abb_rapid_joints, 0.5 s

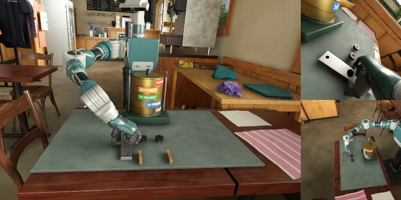R joints 81 38 -95 57 126 -63 -75, 643 -173 4, 0 -1 -100, 15 99 -1, 20, tips 17 22 106, 17 71 107, 6 44 68, -10 40 60, -20 39 54. Torso joints 567. Base. Camera 1266 -282 412, -90 28 -33, 28 96 6
MoveAbsJ [81.1,37.9,-95.0,56.7,125.7,-63.3,-75.1], vmax, fine, tool0;
g_MoveTo 20.1;
Set_thumb [16.6,22.2,106.2];
Set_index [17.0,70.9,106.7];
Set_middle [6.1,43.6,68.2];
Set_ring [-9.6,39.8,60.4];
Set_little [-20.5,39.1,54.5];
Set_torso [566.8];
Set_base [0.0,0.0,0.0];

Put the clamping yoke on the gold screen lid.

MoveAbsJ [87.8,40.4,-97.7,62.1,126.7,-64.2,-69.2], vmax, fine, tool0;
g_MoveTo 5.3;
Set_thumb [17.4,29.0,104.1];
Set_index [18.1,63.0,104.7];
Set_middle [6.1,43.6,64.3];
Set_ring [-9.6,39.9,58.0];
Set_little [-20.6,40.1,52.0];
Set_torso [564.1];
